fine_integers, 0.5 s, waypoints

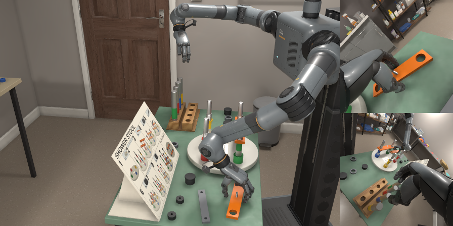R 481 -404 332, 0 0 -100, 0 100 0, 51, tips 16 13 123, 27 80 125, 6 81 125, -13 40 67. L 422 321 18, -1 1 -100, 89 -46 -2, 57, tips 16 -10 124, 27 -83 125, 6 -84 124, -13 -40 66. Base. Camera 800 1314 916, -12 -88 -46, -99 15 -3
48056,-40356,33193,44,31369,-38,5081,1644,1308,12326,2659,8021,12464,560,8055,12455,-1312,4035,6656,42219,32062,1783,-26643,-16292,91,5652,1631,-1030,12353,2683,-8294,12509,560,-8370,12450,-1312,-4033,6645,0,0,0

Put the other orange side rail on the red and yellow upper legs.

48046,-40340,33208,44,31368,-37,5113,1655,1223,12328,2638,8008,12463,560,7988,12450,-1333,4042,6594,42243,32077,1514,-26644,-16303,82,3111,1631,-2330,12353,2573,-6987,12512,560,-7036,12455,-1321,-4013,6644,1,0,4
